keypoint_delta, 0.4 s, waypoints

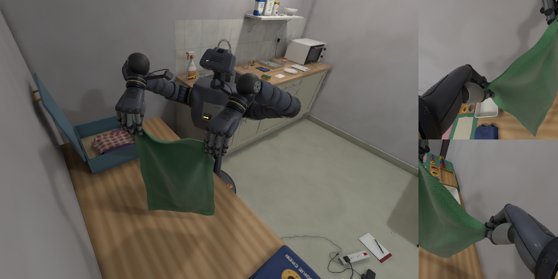R -196 399 523, 2 98 -22, -2 -22 -98, 0, tips 14 44 124, 22 52 126, 2 50 125, -13 47 121, -27 49 110. L 39 398 455, -14 98 -16, 56 21 80, 0, tips 15 -42 126, 22 -55 127, 4 -48 125, -13 -47 122, -28 -49 110. Base. Camera 1690, 5 62 78, 100 -9 0

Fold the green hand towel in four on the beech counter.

R496505484491500494488496486t507541474i496473486m502489493r500501500l500501500 L495506485502498486504496485t506452471i496531485m501512493r500500500l500500500 B500500500
